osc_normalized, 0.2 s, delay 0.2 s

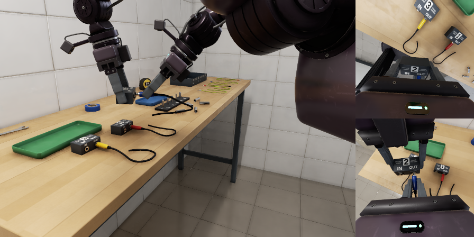R 424 310 162, 20 63 -75, 95 -31 0, 12. L 424 371 160, -9 -27 -96, 95 -30 0, 70. Camera -199 458 301, 89 -33 -31, -34 -94 1

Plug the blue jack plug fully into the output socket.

[0.000, 0.002, 0.000, 0.000, 0.000, 0.000, 1.00, -0.002, -0.002, -0.001, 0.000, 0.000, 0.000, 0.09]
